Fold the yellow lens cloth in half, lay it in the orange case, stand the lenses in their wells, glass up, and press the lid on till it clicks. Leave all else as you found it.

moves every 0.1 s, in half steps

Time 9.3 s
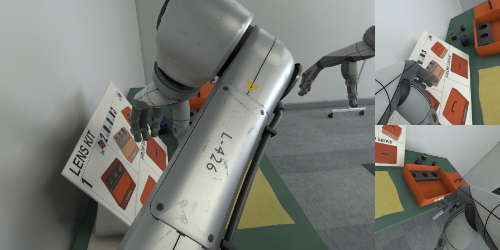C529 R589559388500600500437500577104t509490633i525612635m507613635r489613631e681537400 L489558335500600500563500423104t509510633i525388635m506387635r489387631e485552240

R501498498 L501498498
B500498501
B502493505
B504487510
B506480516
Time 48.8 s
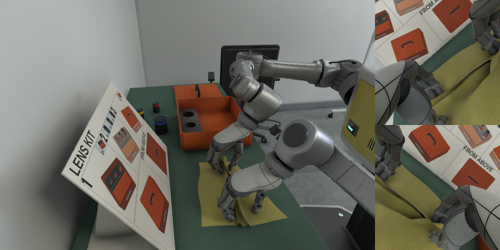C529 R526616387501600499401501484015t517538632i525568634m507570634r489568632e559562479 L529616348501600499600499501042t513480634i525423635m507422635r489420632e596577270

Rt499498501i500500501m500499501r500498500 Lt500498500i501492501m500494502
Rt499500500m500498500r500498500 Lm500494501
Ri500499500r500498500 L499502502i500501500
Rt500501500m500498500r500498500 Li499503500
Rt499494501i500503501m500501501r500504500 Li499503500m499495501
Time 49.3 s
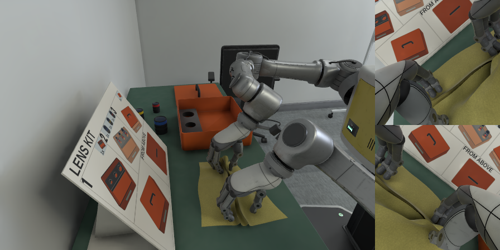C529 R525616387501600499401501484014t516537633i524567634m507569634r489565632e559562479 L529615348501600499600499501044t514478634i525418636m507419636r489420632e596577270

Rt498490501i500508501m500505501r500509500 Li499503500m499496501
Rt498487501i500513501m500510501r500510500
Rt498487501i501517501m500514501r500511500 Li500503499
R502500501t500498501i501506501m500504501r500500499 Lt500503500i500500499m500494500r500497500
R502498501501500498500t501506499i500499500m500499500r500494500 Li500499500
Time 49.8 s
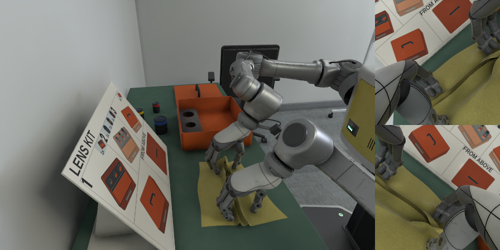C529 R526615387501600500401501484038t514525635i525579635m507578635r489576631e559561479 L529616348501600499600499501045t514479634i525420635m506418635r489418632e596577270

R500498500i500496500m500497500r500493500 Lt500499500i500500501m500497500r500501500
Rt500502500i500499500m500499500r500500501 Lt500496499i500501500m500500501r500504500
R502500501t499496500r500505500 Lt501485498i500506499m500505499r500506500
Rt499493501m500501500r500507500 L502502501501500498500t502474493i499513497m500510498
Rt500498500i500498500m500499500r500502499 L502502501t504464488i498519495m500514497r500503500
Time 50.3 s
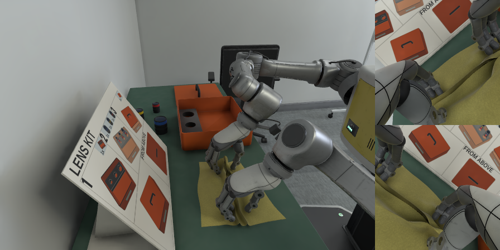C529 R526615387501600500401501484034t514526634i525576635m507576635r489577632e559561479 L529616348501600500600499501020t517461630i524430633m506422634r489423632e596577270

Lt503471488i498517495m500513497r500504500
Rt501503500i500497500m500497500r500496500 Lt500482493i499512497m500510498r500506500
R503498502t500503500i500498500m500499500r500495500 L502494501t499493498i500509498r500507500
R503496502t501512497i500493498m500497499r500495500 Lt499494499m500504501r500506500
Rt500501500i500497500m500498500r500499500 L502494501498500499500t498497500i500509498r500505500
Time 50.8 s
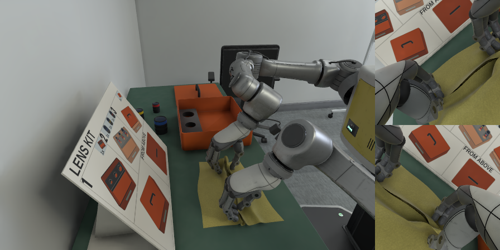C529 R526615387501600500401501484023t516533633i525571635m506573635r489571631e559561479 L529616348502600500600498501000t519448627i524435633m506434633r489432632e596577270

R502494501t500502500i500496500m500496500r500497500 Lt498497500m500503501r500505500
Rt500499502m500496501r500497500 L502496504t498499500i499508498r500504500
R502498501501500498500i500496500m500496500r500495500 L502496504501500498500t499494498i499510497m500503499r500504500
Rt500503500i500496500m500495500r500496500 L502498501t499494498
R502498501t501504500i500496500m500496500 Lt499495499i499508498m500502500r500502500
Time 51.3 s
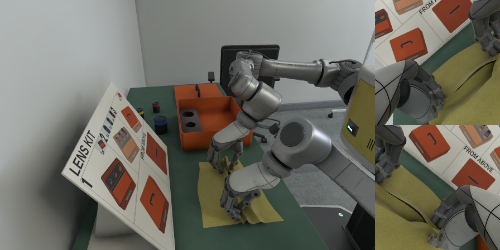C529 R526615387502600501401502484017t516534634i525567635m506567635r489566631e559561478 L529615348503600500600497501000t519449629i525438634m506438632r489437632e596576270

Rt501514496i499494498m500496499r500496500 L502498501t499497500i499507498r500502500
Rt503526490i498487495m500493497r500496500 Lt499499500i499506498m500500501
Rt503527489i498486495m500492497r500496500 Lt499501501i499504499m500500501r500502500
Rt501514494i499492497m500496498 Lt498504502i500502500m500499501r500502500
Rt500509497i500493498 Lt498505502i500500501m500499501
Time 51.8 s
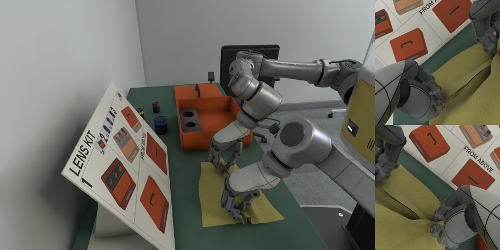C529 R526615387502600501401502484000t518548630i524563634m507561633r489561631e559561478 L529615348503600500600497501000t518452631i524440634m506438634r489440632e596576270

Rt499505498i500494498m500499500r500499500 Lt498505502
Rt499501500i500496499m500500501r500499500 Lt499504502i500499501r500501500
Rt499498501i500497500m500500501r500498500 Lt499504501i500499500
Rt499497502i500499500m500501501 Lt499507502i500496501m500498501r500494500
Rt499498501i500498500m499500500 Lt500501501i500501500m500500501r500503500
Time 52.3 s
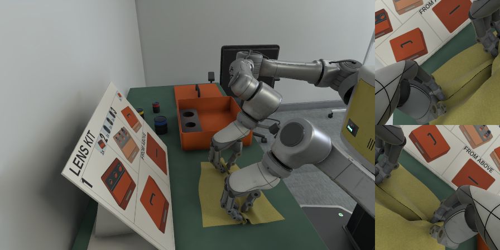C529 R526615387502600501401502484000t518545632i525561634m507562635r489559631e559561478 L529615348503600500600497501008t517460634i525437635m506437635r489439632e596576270

Rt499501500i499498499m500499500r500499500 Lt500497501i500504501m500503501r500506500
Rt500503499 Li500505500m500505500r500506500
Rt500503499i500498499 Lt501495500i500505500m500505500r500506499
Rt500503500 Lt501495500i500507499m500505500
Rt499502500 Lt501495500m500505500
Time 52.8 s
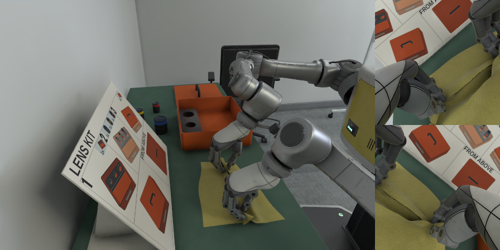C529 R526615387502600501401502484000t518546633i525561634m507561635r489559631e559561478 L529615348503600500600497501000t517457635i525443636m506443636r489448631e596576270

Rm500499500r500499500 Lt501493499i500507498m500506499
Rt500503499i499497500m500498500 Lt501496499m500506499
Rt500503499 Lt501491497i498506498m500502499
Ri499496499r500499500 Lt502486496i497507498m500503498
Rt500504499m500498499r500498500 Lt502484495i497507498
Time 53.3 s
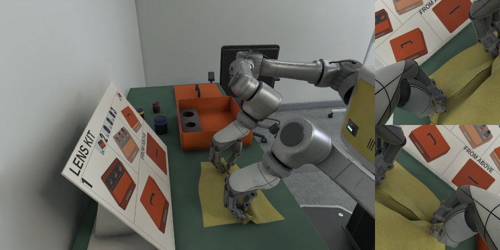C529 R526615387502600501401502484000t518546633i524561635m507560635r489557631e559561478 L529615348503600500600497501000t517457636i525446636m506445636r489448631e596576270

Rt500504499i500496499 Lt502484495
Rt500504499 Lt502484495i498507497
Rt500504499 Lt502484495
Rt500505498 Lt502485495
Rt500505498i499496498 L502500501498500499500t501488496i499506498m500501499r500499500
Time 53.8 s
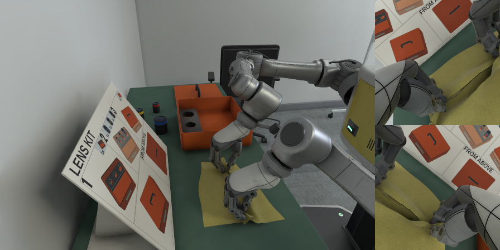C529 R526615387502600501401502484000t518546633i525560635m507560635r489556631e559561478 L529615348503600500600497501000t517457636i525444636m507445635r489448631e596576270

Rt500505498 Lt501492497i499504498r500498500
Rt500505498 Lt500499499i499499500m500497500r500494500
Rt500505499i499495499 Lt501497499i499500500m500501500r500497500
Rt500505499 Lt500500498i499498499m500497500r500495500
Rt500505499 L502500501500500503500t500498499i500500499m500499500r500499500
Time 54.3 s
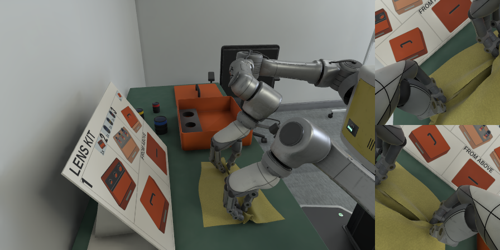C529 R526615387502600501401502484000t518546633i524561635m507560635r489556631e559561478 L529615348503600500600497501000t517457635i525443636m507444635r489443631e595576270

Rt500505498m500498499r500499500 Lt500501498i500496498m500495500r500496500
Rt500506498m500497499 Li500497499m500498500r500498500
Rt500506498 Lt499505499i500494499m500495500r500494501
Rt500506498 Lt499504501i500497501r500496501
Rt500506498 L503498502499500502500t499506501i500495501m500492501r500493500
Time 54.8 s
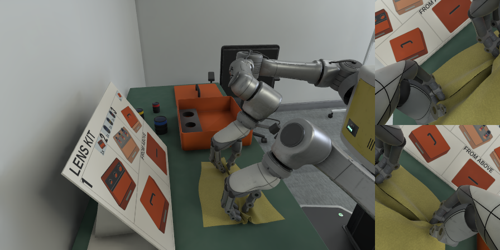C529 R526615387502600501401502484000t518546633i524560635m507559635r489555631e559561478 L529615348502600500600498501007t517461634i525437635m507438635r489437632e596577270

Rt500506498 Lt499503501i500498501m500496501r500496500
Rt500506498 Lt499505500i500494500m500494500r500495500
Rt500506498 Lt500501500i500499500m500499500r499500500
Rt500506498 Lt499504500i500496500m500496500r500497500
Rt500506498 L502498501502500501500t500501500i500499500m500499500r500499500
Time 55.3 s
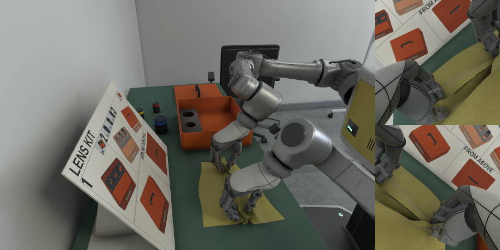C529 R526615387502600501401502484000t518546633i524560635m507559635r489555631e559561478 L529615348502600500600498501017t516466634i525433635m507432635r489432631e596577270

Rt500506498 Lt499505500i500495500m500495500r500495500
Rt500506498 L502498501499500502500t500501500i500499500m500499500r500499500
Rt500506498 L502498501499500502500t499504500i500496500m500496500r500496500
Rt500506498 Lt500501500i500499500m500499500r500499500
Rt500506498 Lt499504500i500495501m500496500r500496500
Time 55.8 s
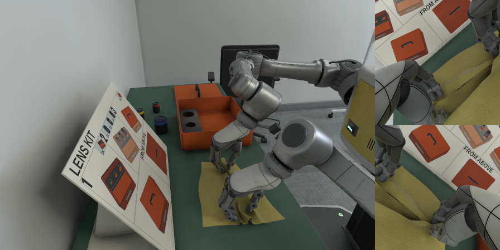C529 R526615387502600501401502484000t518546633i524560635m507559635r489555631e559561478 L529616348501600500600499501025t515470634i525430635m507429635r489428631e596577270

Rt500506498 Lt500501500i500497501m500499500r500499500
Rt500506498 L503498502500500503500t499504500i500494501m500496500r500496500
Rt500506498 Lt500501500i500497500m499500500r500499500
Rt500506498 L502498501t499504500i500494500m500497500r500497500
Rt500506498 Lt499506500i500492500m500494500r500494500
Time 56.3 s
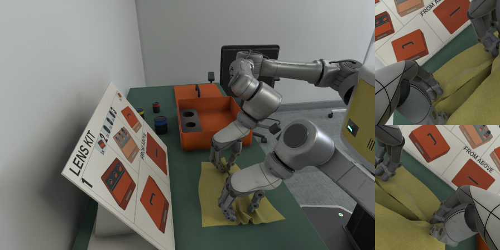C529 R526615387502600501401502484000t518546633i524560635m507559635r489555631e559561478 L529615348500600500600500501033t515473634i525423635m506425635r489424631e596577269

Rt500506498 Lt498510500i500491500m500491500r500491500
Rt500506498 Lt498512500i500489500m500489500r500489500
Rt500506498 Lt498512499i500489499m500489500r500489500
Rt500506498 Lt498511500i500490500m500489500r500489500
Rt500506498 Lt499508500i500493500m500492500r500492500
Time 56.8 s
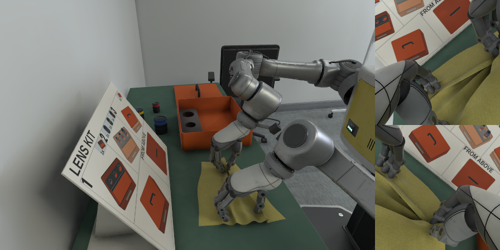C529 R526615387502600501401502484000t518546633i524560635m507559635r489555631e559561478 L529615348500600500600500501066t512490634i525408635m506408635r489407632e596577269

Rt500506498
Rt500506498
Rt500506498
Rt500506498 Lm500499500
Rt500506498 Lm500498500
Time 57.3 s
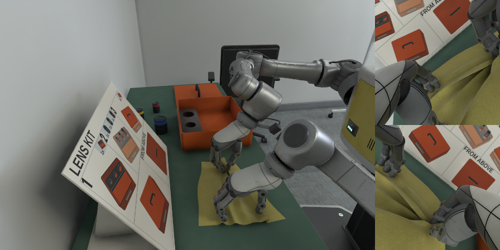C529 R526615387502600501401502484000t518546633i524560635m507559635r489555631e559561478 L529615348500600500600500501071t511493634i525406635m506406635r488405632e596577269

Rt500506498 Li500501500m500501500r500501500
R502494501t500506498 Lm500500501r500504500
R502488501t500506498 Lt500495500i500503500m500502500r500506500
R503484500t500506498 L502500501t500490500i500505500m500502500
R503482500t500506498 Lt500490500i500505500m500503500r500504500
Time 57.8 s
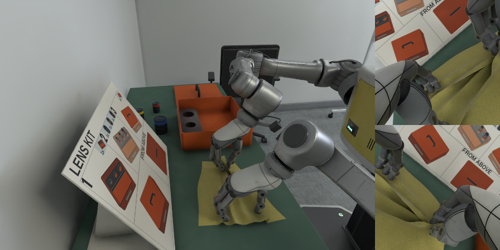C529 R526613387502600501401502484000t518546633i524560635m507559635r489555631e559560478 L529616348500600500600500501065t512489634i525410635m506407635r489410632e596577269

R503482500t500506498 Lt500491500i500505500m500504500r500503500
R502482501t500506498 Lt500493499i500505500m500505500r500505500
R503484500t500506498 Lt500496499i500504500m500506500r500506500
R503484500t500506498 Li500504500m500506500r500506500
R501484498t500506498 Lm500506500r500505500
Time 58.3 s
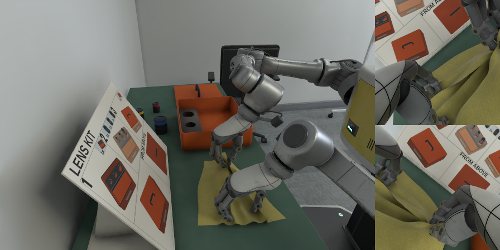C529 R526609387502600501401502484000t518546633i524560635m507559635r489555631e560557478 L529616348499600500600501501050t514480633i525416635m506412635r489418632e596577269

R502482501t500506498 Lt500499500i500503500
R503486500t500506498 Lt500497500i500503500m500505500r500503500
R502488501t500506498 Lt500497500i500503500m500505500
R502492501t500506498 L502500501500500497500t500494499i500505499m500506499r500503500
R502492501t500506498 Lt500494499i500505499m500506499r500503500
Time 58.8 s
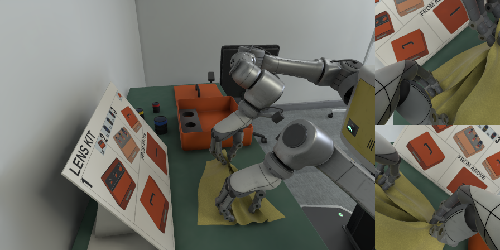C529 R526606386502600501401502484000t518546633i524560635m507559635r489555631e560556477 L529616348500600500600500501040t514475633i525421635m506417635r489422632e596577270

R502492501t500506498 L503500502t500494499m500506499r500503500
R502492501t500506498 Lt500498500i500502500
R502492501t500506498 Lt499505502i500498501m500500501r500499500
R502492501t500506498 Lt499503502i500501501m500502501r500499500
Rt500506498 L502498501t500500501i500502501m500504501r500500499
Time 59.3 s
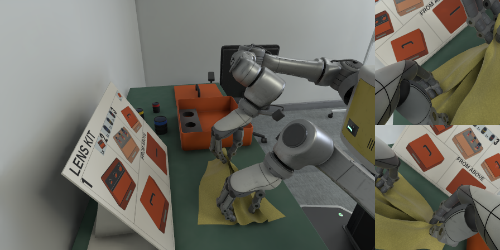C529 R526604386502600501401502484000t518546633i524560635m507559635r489555631e560555477 L529615348500600500600500501037t514475634i525423635m506421635r489424632e596577270

Rt500506498 Li500501500m500501500r500503500
R503498502t500506498 Lt501492498i500504499m500503499r500505500
Rt500506498 Lt501490498i500505499m500504499
Rt500506498 Lt501491498
Rt500506498 Lt499505501i500499500m500501500r500496500
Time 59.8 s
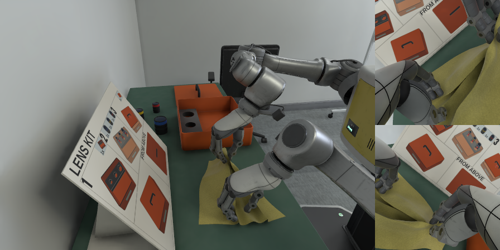C529 R526604386502600501401502484000t518546633i524560635m507559635r489555631e560555477 L529616348501600500600499501022t516465632i525428635m506425635r489429631e596577270

R502498501t500506498 Li500497501r500496500
Rt500506498
Rt500506498 Li500497501
Rt500506498
Rt500506498
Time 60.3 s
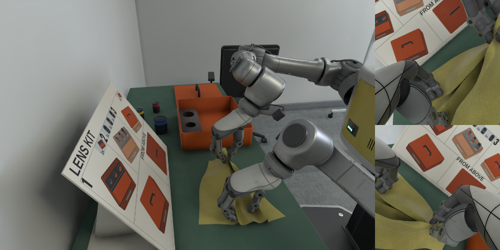C529 R526604386502600501401502484000t518546633i524560635m507559635r489555631e560555477 L529616348501600500600499501031t515473634i525427635m507425635r489425631e596577270

R502498501t500506498 Li501496500
Rt500506498 L502498501500500497500
Rt500506498
Rt500506498 Li500497501
Rt500506498 Li500499501
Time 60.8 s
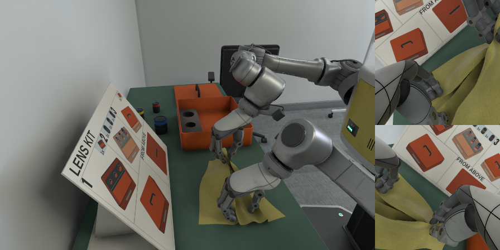C529 R526604386502600501401502484000t518546633i524560635m507559635r489555631e560555477 L529615348502600500600498501033t515473634i525424635m507425635r489425631e596577270

Rt500506498
Rt500506498 L500500503
Rt500506498 L500500503499500502500t499503500i500496500m500497500r500497500
Rt500506498 L502502501500500503500i500495500
Rt500506498 L503502502500500503500t500501500i500497500m500500501r500499500
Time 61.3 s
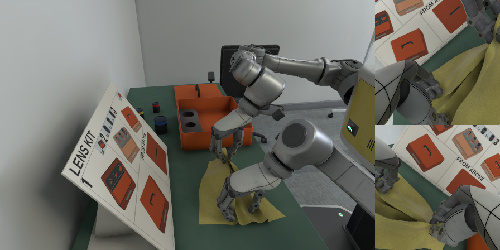C529 R526604386502600501401502484000t518546633i524560635m507559635r489555631e560555477 L529616348500600500600500501037t514476634i525424635m507422635r489422631e596577270

Rt500506498 Lt500499500r500501500
Rt500506498 Lt501496500i500502500m500503500r500504500
Rt500506498 L502502501t500498500i500501500m500501500r500505500
Rt500506498 Lt500494499i500504499m500502499r500505500
Rt500506498 Lt501490498i500506499m500503499
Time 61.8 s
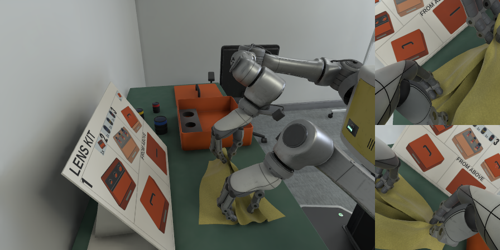C529 R526604386502600501401502484000t518546633i524560635m507559635r489555631e560555477 L529616348500600500600500501033t515473634i525425635m506424635r489428631e596577270

Rt500506498 Lt501491498r500502500
Rt500506498 Lt500492499
Rt500506498 L502498501500500497500t500496499i499503500m500502500r500502500
Rt500506498 Lt499498500m500502500r500502500
Rt500506498 Lt499505502i500499501m500500501
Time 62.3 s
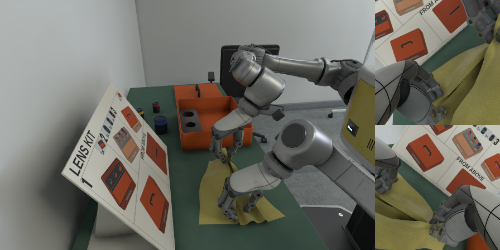C529 R526604386502600501401502484000t518546633i524560635m507559635r489555631e560555477 L529616348501600500600499501019t516464632i524429635m506428635r489431631e596577270

Rt500506498 L502498501t499503502i501501501m500502501r500504500
Rt500506498 Lt500500501i501504500m500504500
Rt500506498 Lt501496500i500505500m500505500r500503500
Rt500506498 Li500506500m500505500
Rt500506498 Lt500501500i500502500m500501500r500501500
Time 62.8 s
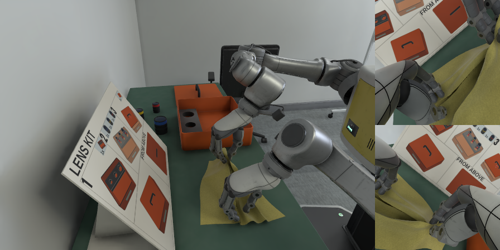C529 R526604386502600501401502484000t518546633i524560635m507559635r489555631e560555477 L529615348501600500600499501016t516464634i525432636m506433635r489434631e596577270

Rt500506498 Lt500496499i499504499m500501500r500503500
Rt500506498 Lt501492498i499506498m500502499r500504500
Rt500506498 Lt501490498
Rt500506498 Lt500494498
Rt500506498 Lt500497499i500502499
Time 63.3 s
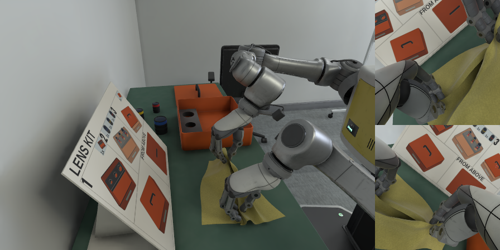C529 R526604386502600501401502484000t518546633i524560635m507559635r489555631e560555477 L529616348501600500600499501003t518455632i524437634m506434634r489438631e596577270

Rt500506498 Lt499499500m500501500
Rt500506498 Lt499499500
Rt500506498 Lt499500500
Rt500506498 Lt499500500m500501500r500501500
Rt500506498 Lt499499500i500501500
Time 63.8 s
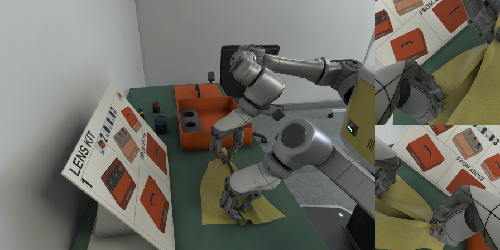C529 R526604386502600501401502484000t518546633i524560635m507559635r489555631e560555477 L529616348501600500600499501002t518455632i524439634m506435635r489439631e596577270

Rt500506498 Lt499499500
Rt500506498 L502496501500500497500t499499500m500501500
Rt500506498 Lt499498500i500502500r500501500
Rt500506498 L502496501500500500500t499498500m500502500
Rt500506498 Lt499498499
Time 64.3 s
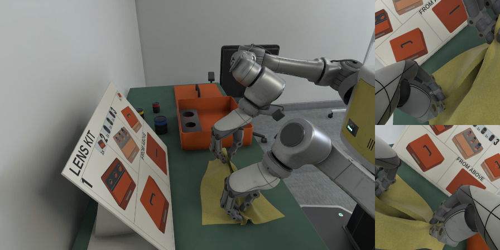C529 R526604386502600501401502484000t518546633i524560635m507559635r489555631e560555477 L529615348502600500600498501000t518454633i525439634m506437635r489440631e596577270

Rt500506498 Lt500497499i500502500m500502500r500502500
Rt500506498 Lt500497499
Rt500506498 Lt500497499
Rt500506498 Lt500497499i499503499
Rt500506498 Lt500497499m500501499
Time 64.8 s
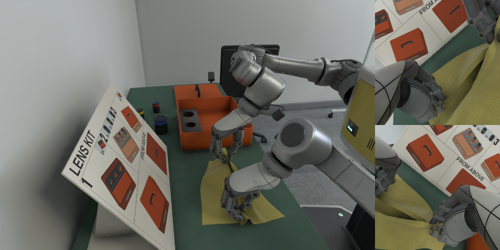C529 R526604386502600501401502484000t518546633i524560635m507559635r489555631e560555477 L529615348502600500600498501000t518454632i525440635m506438635r489442631e596577270

Rt500506498 Lt500497499
Rt500506498 Lt500497499m500501500
Rt500506498 Lt500497499
Rt500506498 L503496502t500497499
Rt500506498 L503492502t500497499r500501500
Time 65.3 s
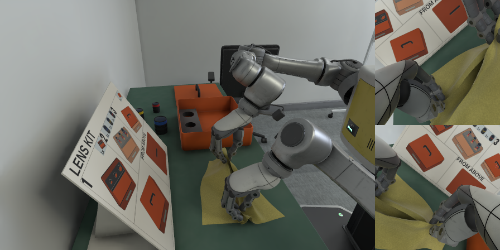C529 R526604386502600501401502484000t518546633i524560635m507559635r489555631e560555477 L529615348502600500600498501000t518454632i524440635m506439634r489442631e596576270

Rt500506498 L502486501t500497499
Rt500506498 L502480501t500497499
Rt500506498 L502472501t500497499
Rt500506498 L502464501t500497499
Rt500506498 L502460501t500497499
